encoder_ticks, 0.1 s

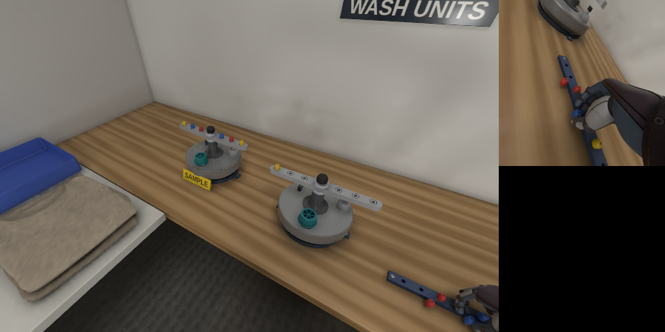R joints 79 70 -99 104 87 -35 -8, 484 -253 23, 0 0 -100, 76 65 0, 16, tips 13 25 104, 20 55 105, 5 53 105, -8 34 55, -18 33 50. Torso joints 605. Base. Camera 124 42 537, 66 41 -63, 52 -85 0
2950,2844,916,3226,3033,1650,1955,16,13,25,104,20,55,105,5,53,105,-8,34,55,-18,33,50,605,0,0,2048

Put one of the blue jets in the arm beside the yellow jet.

2950,2844,916,3226,3033,1650,1955,9,13,28,104,20,51,105,5,48,105,-8,34,55,-17,33,50,605,0,0,2048
